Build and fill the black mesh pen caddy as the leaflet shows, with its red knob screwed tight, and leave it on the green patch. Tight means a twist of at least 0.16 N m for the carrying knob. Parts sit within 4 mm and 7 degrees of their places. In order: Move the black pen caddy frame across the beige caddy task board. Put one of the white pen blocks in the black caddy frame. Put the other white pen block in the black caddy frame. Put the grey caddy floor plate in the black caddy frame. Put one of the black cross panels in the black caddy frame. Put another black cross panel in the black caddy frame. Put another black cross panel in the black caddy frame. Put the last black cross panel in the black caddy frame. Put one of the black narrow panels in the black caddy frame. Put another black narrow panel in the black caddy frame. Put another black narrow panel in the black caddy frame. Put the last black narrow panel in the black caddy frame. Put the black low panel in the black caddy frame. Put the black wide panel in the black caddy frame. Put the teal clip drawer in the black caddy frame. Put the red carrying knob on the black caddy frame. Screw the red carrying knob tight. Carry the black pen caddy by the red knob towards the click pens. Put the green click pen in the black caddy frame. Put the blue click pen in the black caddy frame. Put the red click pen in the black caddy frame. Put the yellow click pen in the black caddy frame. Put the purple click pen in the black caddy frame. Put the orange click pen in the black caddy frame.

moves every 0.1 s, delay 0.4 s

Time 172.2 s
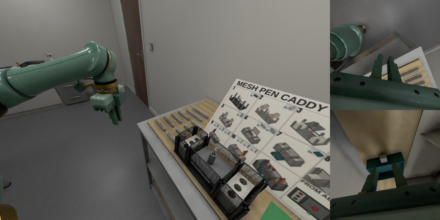C534 R639594321470588537423500437034e620547238 L452572332500600499522501598013e387535304

R500513500
R500506499
hold
hold
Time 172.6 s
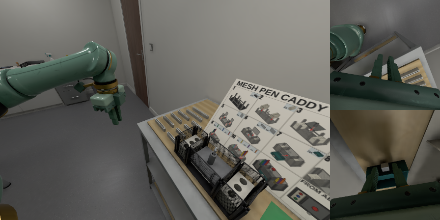C534 R639601321473590534423501436034e619550239 L452572332500600499522501598013e387535304

hold
R499499500500500500466
hold
hold
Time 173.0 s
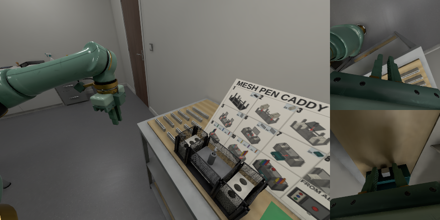C534 R639604321473590534423501436034e619551239 L452572332500600499522501598013e387535304

hold
hold
hold
R500482500
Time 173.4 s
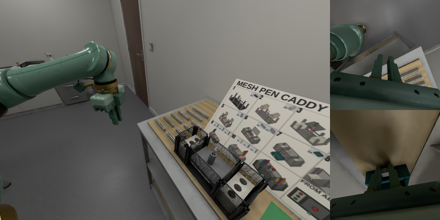C534 R639604321473590534423501436017e619551239 L452572332500600499522501598013e387535304

R500464499
R499450496e503475494 L499499499
R497446492e504473491
R497444491500501501500e502473490
R496443491500502501500
R496443490
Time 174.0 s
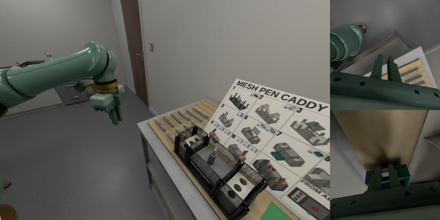C534 R639594321473590534423501436017e619548239 L452572332500600499522501598013e387535304

R496443490500501500500
R497444491
R495443492500501500500
R488445497500502500500
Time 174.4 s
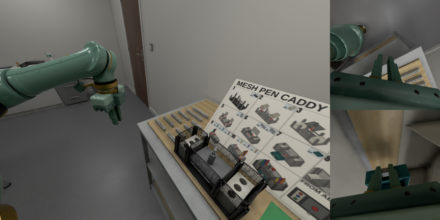C534 R637568317473590535422501438017e621534235 L452572332500600499522501598013e387535304

R480448502500504500500e487478511
R470454503500505500500e491482507
R463461500500506500500e496483495
R457469492500508500500e504488483
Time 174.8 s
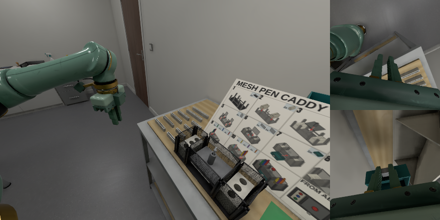C534 R636547314474590536421501439017e618526235 L451572332500600499522501598013e387535304

R453480484500510501500e510494474
R451493479500510501500e512496470
R449505477499510501500
R449510478499510501500
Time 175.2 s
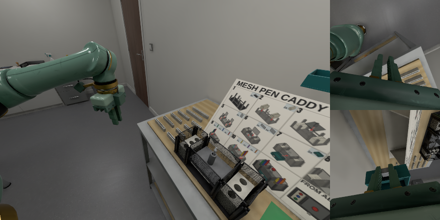C534 R622529315478590538416502446017e615518236 L452572332500600499522501598013e387535304

R449512478500510502500
R451518479500510502500
R454525480499509501500
R461532483499508501500
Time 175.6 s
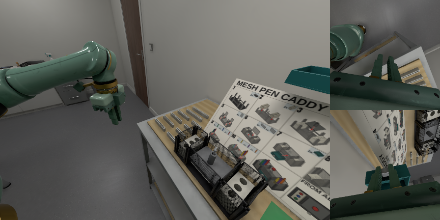C534 R602527307484590541408502460017e619516225 L451572332500600499522501598013e387535304

R467536485499507501500
R476530489500504501500
R485520492500502501500
R493510496
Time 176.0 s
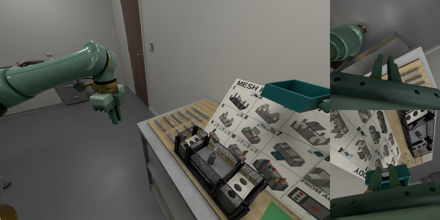C534 R580537298490590543403501475017e621516218 L451572332500600499522501598013e387535304

hold
R499500500500500500500
hold
R500499499
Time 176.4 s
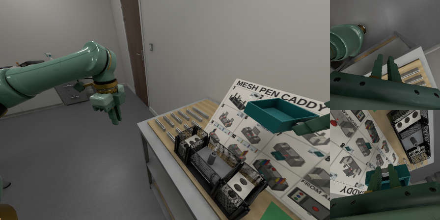C534 R573547295492590543402501480017e622518218 L451572332500600499522501598013e387535304

R500495498e500497499 L500495499e500497499
R500487498501500500500e498491499 L500487498e500490499
R499478498e497485498 L499479498501500500500e500483497
R499474498e496482499 L499474498e501479496
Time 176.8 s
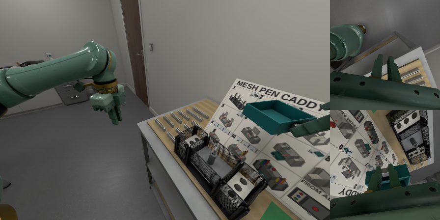C534 R573547295491590543402500480017e622518218 L451572332500600499522501598013e387535304

R499471499e495478499 L499471499e501476496
R500475499e496479498 L499475499e501476496
R499477499e496479498 L500478500e501477496
R500478500e496479498 L500478500e501477496
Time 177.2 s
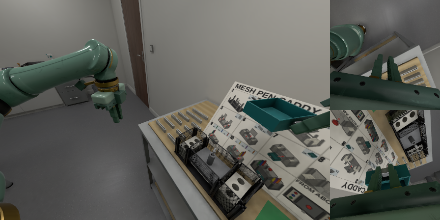C534 R574546297492590544402501480017e622519220 L452570334500600500522500598013e388536306

R500476500e496479498 L500476500e501476496
R500478500e496480498 L500478500e501477497
R500481500e497482499 L500481500e501480497
R500483501e497483499 L500483500e501480497
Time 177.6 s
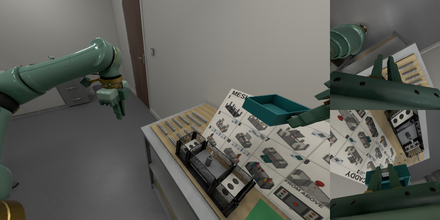C534 R576545301492590543402501480017e622520224 L454570338501600500522500598013e391535309

R500485501e498485499 L500485500e501482497
Re499491500 L500491500e501488499
R500497500 L500497501500500500500
hold
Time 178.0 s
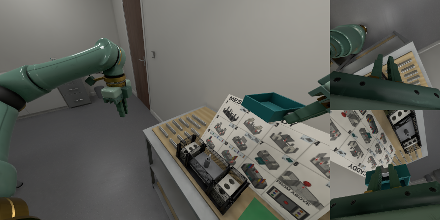C534 R577546305492590543402501480017e622521227 L456571342500600500522500598013e393535311

L500500500
hold
hold
R500499499 B500501499
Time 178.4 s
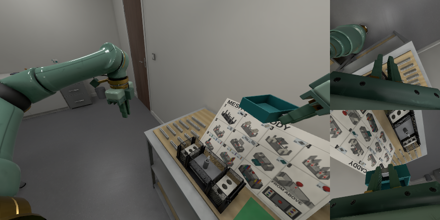C534 R578549307492590543402501480017e623523228 L457573344500600499522501598013e394536312

B499505494
L500499500 B499511487
B498517480
B498523474
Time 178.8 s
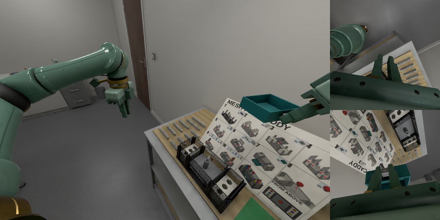C534 R578548307492590544402501480017e623522228 L457573344500600499522500598013e394536312

B498528467
B498533461
B497538456
B497542451
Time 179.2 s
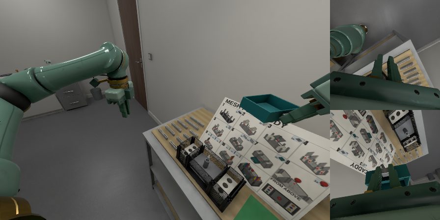C534 R578548307491590544402501480017e622523228 L457573344500600500522500598013e393536312

B497546446
B497549443
B497552439
B497554437
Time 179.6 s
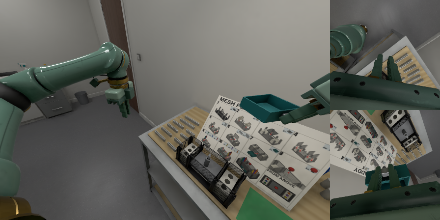C534 R578548307492590544402501480017e623523228 L457573344500600500522500598013e394536312

B497556435
B497558433
B497558432
B497557433
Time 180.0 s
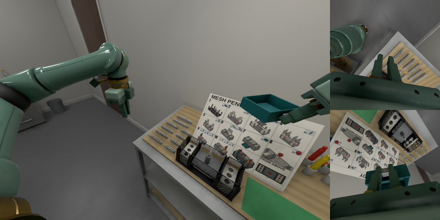C534 R578548307492590544402501480017e625523230 L457573344500600499522500598013e394536309

B497557434
B496556435
B496554437
B497551440
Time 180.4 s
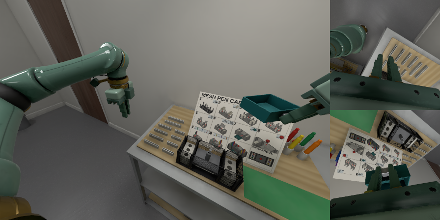C534 R578548307492590544402501480017e625523230 L457573344500600499522500598013e394536309

B498548444
B497545448
B497540453
B497536458
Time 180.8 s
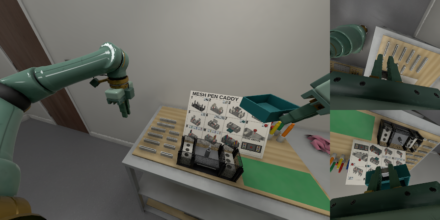C534 R578548307492590544402501480017e625523230 L457573344500600499522500598013e394536309

B498531464
B498526469
B498521476
B498515483
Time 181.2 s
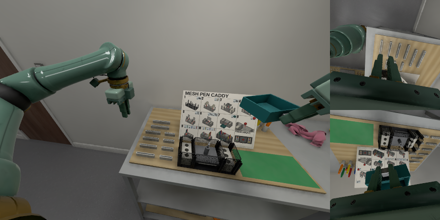C534 R578548307492590544402501480017e623522228 L457573344500600499522500598013e394536312

R500499499500500500500 B499509489
hold
hold
hold
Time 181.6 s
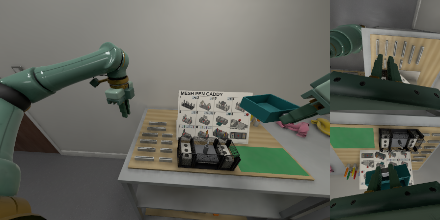C534 R578548307492590544402501480017e623522228 L457573344501600499522500598013e394536312

hold
hold
hold
hold
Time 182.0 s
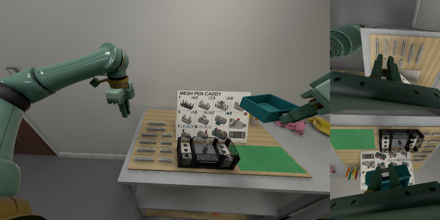C534 R578548307492590543402501480017e622522228 L457573344500600499522500598013e393536312

R494514495500501500500
R488529490500503500500
R483541487500504500500
R481547486500504500500
R480550485500505501500
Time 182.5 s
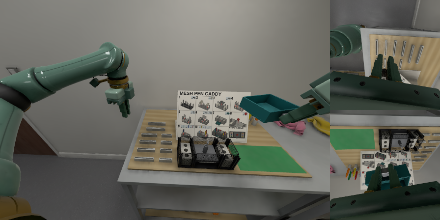C534 R578548307492590543402501480017e623522228 L457573344500600499522500598013e394536312

R480549484500505501500
R480549484500504500500
R480549484500504500500
R479550484500505501500
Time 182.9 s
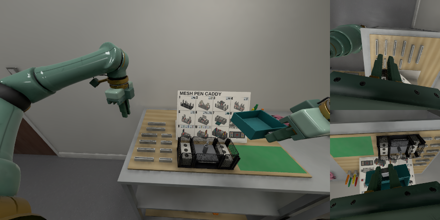C534 R572564303494590544401501485017e624528228 L457573344500600499522500598013e394536312

R479550485500505501500
R479549487500504500500
R478549490500504500500
R475548498500505500500
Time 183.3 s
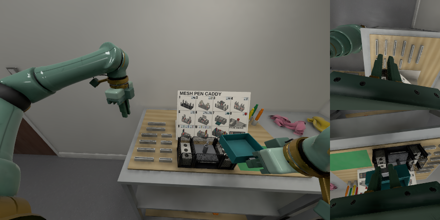C534 R563586297497590544400501492017e624536232 L457573344500600500522500598013e394536312

R474546504500504500500
R480539506500503500500
R488531504
R495517502
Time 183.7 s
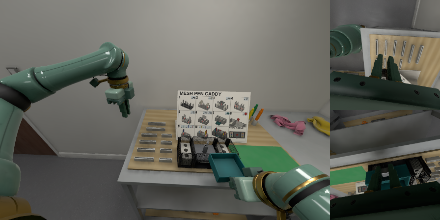C534 R554607292500590544400500499017e621547242 L457573344500600500522500598013e394536312

hold
hold
R501499500
R500500500
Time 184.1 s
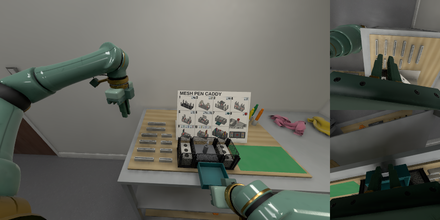C534 R546624293502590543400500504017e613560251 L457573344500600499522500598013e394536312

R500505500501501500500
R499509500502501500500
R499509501
R500506503
hold
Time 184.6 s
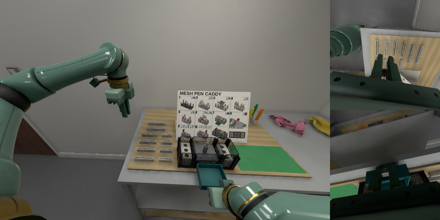C534 R546626294502590544400500504017e612561251 L457573344500600500522500598013e394536312

hold
hold
R500502504
R500504509500499499500
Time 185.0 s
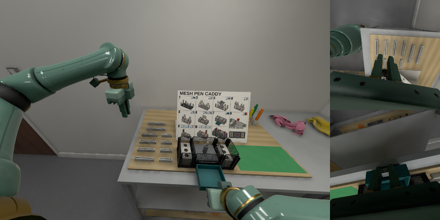C534 R546630295502589545400500505017e612564251 L457573344500600499522500598013e394536312

R500503513
R500501517500500500500
R501500526
R502499534
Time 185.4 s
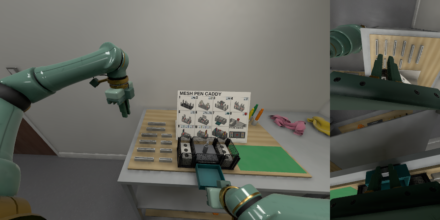C534 R546631296502589545400500505017e612564252 L457573344500600500522500598013e394536312

R502498538e490494513
R501498537
R501498530
R501499520
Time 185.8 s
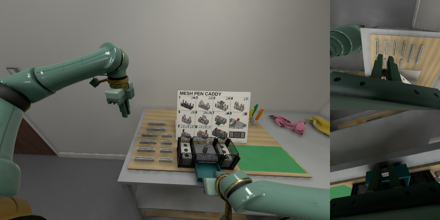C534 R546631305503590544400501504017e609564254 L457573344500600500522500598013e394536312

R501499510
hold
hold
hold
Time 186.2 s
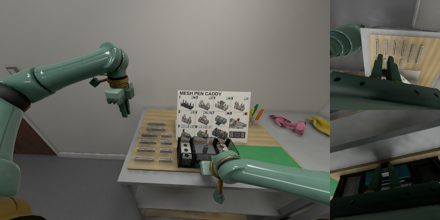C534 R546631320503590544400501504017e604563260 L457573344500600500522500598013e394536312

R500499500500500500512
hold
hold
R500500499
hold
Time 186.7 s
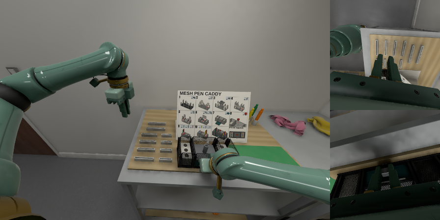C534 R547631321502590544400501504017e604563260 L457573344500600500522500598013e394536312

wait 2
R499491490496500500500
R499482481492500500500
R500474481487500500500
R503471485483500501500
R514466485483500501500
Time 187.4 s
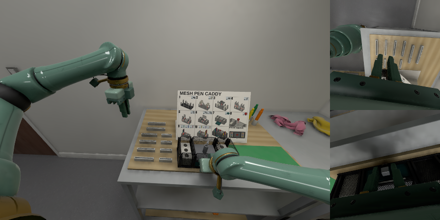C534 R547631321502590544400501504029e604563260 L457573344500600499522500598013e394536312

R528464482485500501500
R538463479489500500500
R542464478491500500500
R542465479492500500500
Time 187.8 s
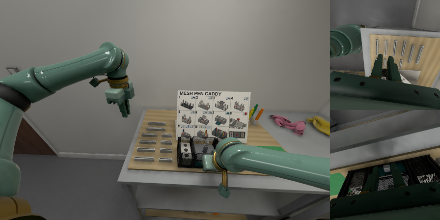C534 R547621314502596529400501504029e605553261 L457573344500600500522500598013e394536312

R542465480492500501500
R541466481493500501500
R539468482493500500500
R530476486
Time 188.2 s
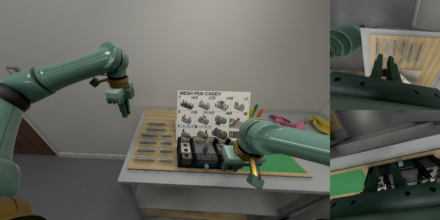C534 R561607306501599513400500504029e614542252 L457573344500600499522500598013e394536312

R519484491496500500500
R509492495
R503497498
hold
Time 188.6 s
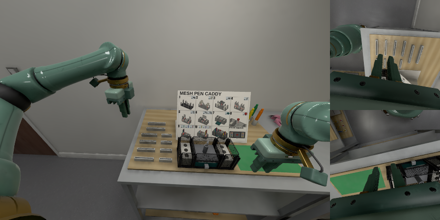C534 R578593298500600504400499504029e621534239 L457573344500600499522500598013e394536312

hold
hold
B500497505
B501490513
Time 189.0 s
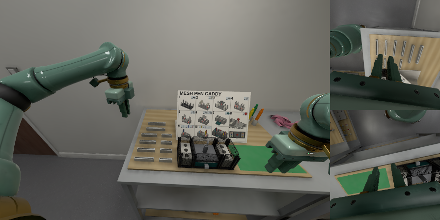C534 R583589296499600500400499504029e622532235 L457573344500600499522500598013e394536312

B502482522
B502475531
B503469540
B504462548
B505456556
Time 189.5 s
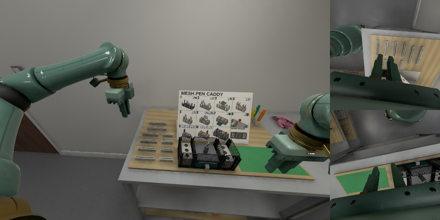C534 R583588295500600500400500504029e622532234 L457573344501600499522500598013e394536313

B506451563
B507446569
B508442574
B509439578
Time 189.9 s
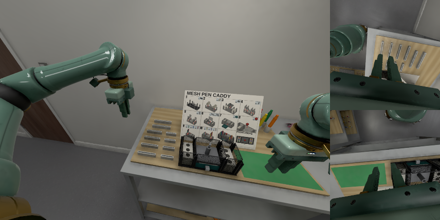C534 R583588295500600500400500504029e621532233 L457573344501600499522500598013e394536315

B509437581
B509435583
B509434585
B510434585
